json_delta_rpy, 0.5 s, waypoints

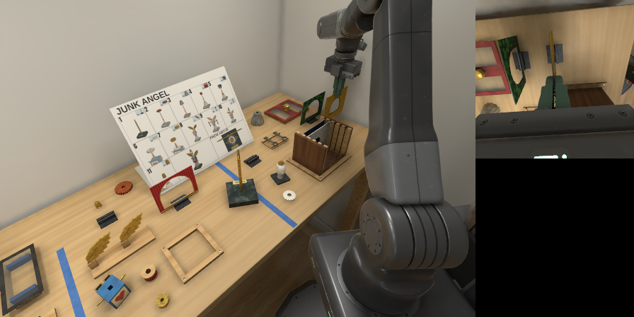R -56 -607 1010, 0 -1 -100, -59 81 -1, 2. Base. Camera 339 221 1454, -1 -76 -65, -100 7 -7

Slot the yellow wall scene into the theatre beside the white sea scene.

{"arm": {"position": {"x": 58.5, "y": 50.1, "z": 81.5}, "rotation": {"roll": -0.8, "pitch": 1.4, "yaw": 0.0}, "grip": 0.03}, "base": {"forward": 0.1, "left": 0.2, "turn_left": 0.0}}
